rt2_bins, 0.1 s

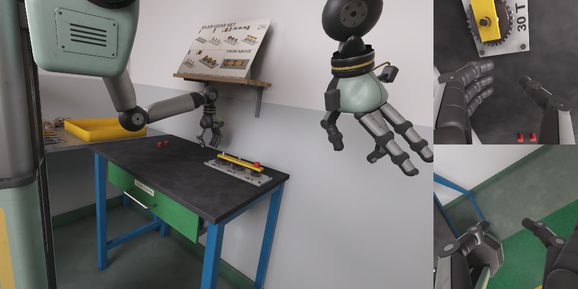R 477 -426 1066, 42 -3 -91, -9 -100 -1, 50, tips 0 -35 145, 23 102 129, 0 33 147, -23 103 129. L 547 264 877, 9 2 -100, -99 -11 -9, 38, tips 0 29 145, 23 -26 146, 0 -27 147, -23 -27 146. Base. Camera 36 -644 1153, 51 82 -25, 86 -49 11

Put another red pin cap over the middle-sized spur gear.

0 128 128 128 128 128 128 154 128 128 128 128 128 128 128 128 128 128 128 128 123 139 128 128 128 123 178 128 128 128 128 128 128 128 128 128 128 128 128 128 128 128
